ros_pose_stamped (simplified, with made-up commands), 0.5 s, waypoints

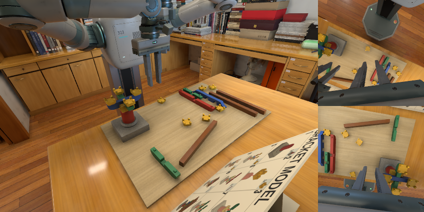R 528 -115 960, 0 0 -100, 0 -100 0, 30. L 416 31 1036, 0 -1 -100, -55 84 -1, 30. Base. Camera 1012 -413 1223, -70 45 -56, 58 81 -7
right_pose: {position: {x: 0.5276, y: -0.1153, z: 0.9600}, orientation: {x: 1.000, y: -0.002, z: -0.001, w: 0.002}}
right_gripper: {position: 0.0296}
left_pose: {position: {x: 0.4157, y: 0.0313, z: 1.0363}, orientation: {x: 0.287, y: -0.958, z: 0.005, w: 0.000}}
left_gripper: {position: 0.0296}
base: {forward: 0.0000, left: 0.0000, turn_left: 0.000}

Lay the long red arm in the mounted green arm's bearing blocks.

right_pose: {position: {x: 0.5505, y: 0.0783, z: 0.8948}, orientation: {x: 1.000, y: -0.001, z: 0.001, w: 0.000}}
left_pose: {position: {x: 0.4073, y: 0.1900, z: 1.0412}, orientation: {x: 0.013, y: -1.000, z: 0.001, w: -0.003}}
base: {forward: 0.0001, left: 0.0001, turn_left: 0.000}
